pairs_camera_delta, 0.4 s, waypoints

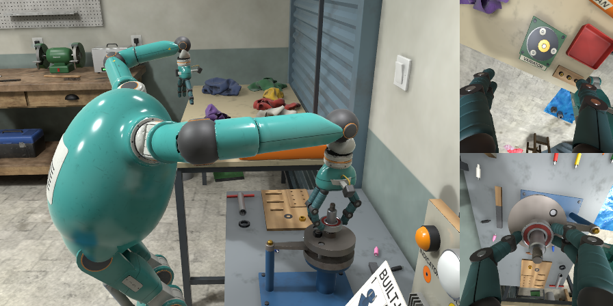R 238 158 953, 2 92 40, -98 9 -16, 44, tips 0 -31 145, 12 31 146, -12 31 147. L -197 -252 1855, 3 92 38, 39 34 -86, 126, tips 0 75 145, 12 -74 147, -12 -74 147. Base. Camera 726, -2 -92 -38

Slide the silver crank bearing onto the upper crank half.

R: position x=+0 y=+8 z=+3 rotation rx=-0.8 ry=+0.4 rz=-0.3 grip=-16 thumb thumb_x=+0 thumb_y=+14 thumb_z=-4 index index_x=+0 index_y=-10 index_z=-2 middle middle_x=+0 middle_y=-11 middle_z=-2 | L: position x=+0 y=+0 z=+0 rotation rx=+0.0 ry=-0.2 rz=+0.5 | base forward=+0 left=+0 turn_left=+0.0
